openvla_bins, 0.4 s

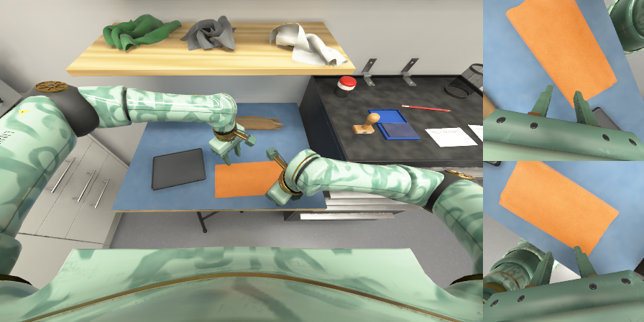R 105 93 514, -15 34 93, 67 -66 34, 41. L -32 -12 580, 11 56 82, -68 64 -35, 41. Base. Head 0 58. Camera 1382, 0 -53 -85

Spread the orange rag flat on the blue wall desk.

109 124 134 133 146 173 95 146 126 133 127 150 170 95 128 128 128 128 128
